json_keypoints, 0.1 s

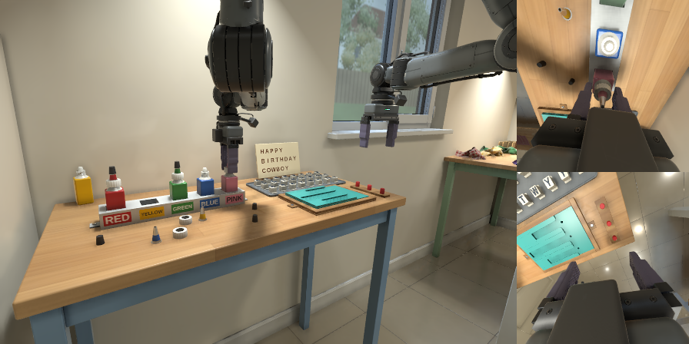R 219 -250 180, 0 0 -100, 0 -100 0, 94. L 285 224 109, 0 0 -100, 99 16 0, 39. Base. Camera -459 378 269, 93 -31 -22, -31 -95 2
{"right": {"points": [219.3, -249.8, 300.1, 219.3, -192.8, 180.1, 219.3, -306.8, 180.1]}, "left": {"points": [285.0, 224.3, 229.3, 314.4, 228.9, 109.3, 255.8, 219.2, 109.3]}, "base": [0.0, 0.0, 0.000]}

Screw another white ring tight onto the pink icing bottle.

{"right": {"points": [219.3, -249.7, 300.2, 219.4, -192.7, 180.2, 219.4, -306.7, 180.2]}, "left": {"points": [285.0, 224.3, 229.4, 306.4, 227.6, 109.4, 263.6, 220.6, 109.4]}}
